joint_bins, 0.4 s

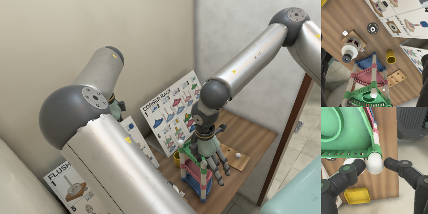R joints 118 11 -106 116 -68 20 8, 404 3 276, -1 0 -100, -99 -13 1, 24, tips 0 -21 143, 23 79 144, 0 20 145, -23 88 140. L joints 130 15 -139 74 -67 47 -71, 633 204 376, -1 0 -100, 85 -52 -1, 126, tips 0 76 145, 23 -74 147, 0 -74 147, -23 -74 147. Torso joints 799. Base. Camera 80 309 916, 68 -36 -64, -55 -83 -12

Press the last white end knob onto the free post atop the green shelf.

139 134 130 130 127 139 125 72 128 125 129 128 138 122 128 131 129 128 136 122 128 128 128 128 128 128 128 255 128 128 128 128 128 128 128 128 128 128 128 128 127 128 128 128
